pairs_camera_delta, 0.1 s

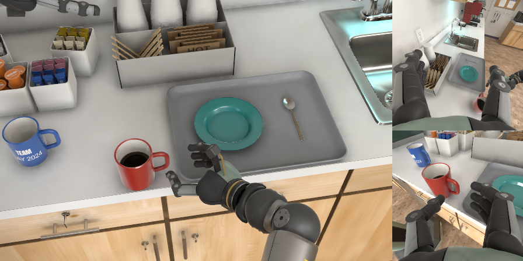R -23 76 960, -63 -28 73, 73 -54 42, 51, tips 0 -35 145, 23 33 147, 0 33 147, -23 33 147. L -218 -265 857, 89 -11 45, 40 67 -62, 126, tips 0 76 145, 23 -74 147, 0 -74 147, -23 -74 147. Camera 890, -1 -62 -78

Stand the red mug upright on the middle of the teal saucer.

R: position x=-9 y=+0 z=+15 rotation rx=+0.0 ry=+0.1 rz=+0.2 grip=-18 thumb thumb_x=+0 thumb_y=+9 thumb_z=+0 index index_x=+0 index_y=-8 index_z=+0 middle middle_x=+0 middle_y=-8 middle_z=+0 ring ring_x=+0 ring_y=-8 ring_z=+0 | L: position x=+0 y=+0 z=+0 rotation rx=+0.0 ry=+0.0 rz=+0.0
